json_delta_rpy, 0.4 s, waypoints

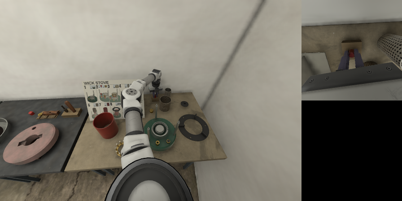R 918 -67 44, 0 1 -100, 21 -98 -1, 17. Base. Camera 251 -3 667, 70 -3 -71, -4 -100 0

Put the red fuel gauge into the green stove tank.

{"arm": {"position": {"x": -2.0, "y": 0.0, "z": 34.6}, "grip": 0.08}, "base": {"forward": -0.4, "left": 0.1, "turn_left": 0.0}}
